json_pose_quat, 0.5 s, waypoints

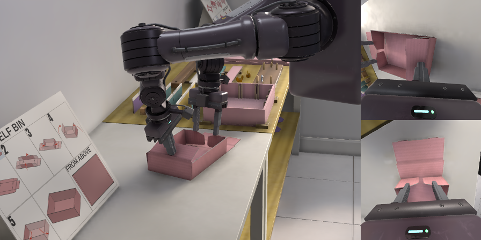R 481 -131 63, 1 15 -99, -100 0 -1, 59. L 481 68 73, 0 -35 -94, 0 94 -35, 0. Base. Camera -361 1352 750, 50 -79 -36, -85 -52 -4
{"right": {"position": [0.481, -0.131, 0.063], "rotation": [0.056, -0.705, 0.705, 0.048], "gripper": 0.059}, "left": {"position": [0.481, 0.068, 0.073], "rotation": [0.002, -0.001, -0.984, 0.176], "gripper": 0.000}, "base": [0.000, 0.000, 0.000]}

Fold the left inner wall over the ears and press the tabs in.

{"right": {"position": [0.479, -0.132, 0.051], "rotation": [0.050, -0.705, 0.706, 0.048], "gripper": 0.058}, "left": {"position": [0.483, 0.062, 0.061], "rotation": [0.002, -0.001, -0.985, 0.173], "gripper": 0.001}}
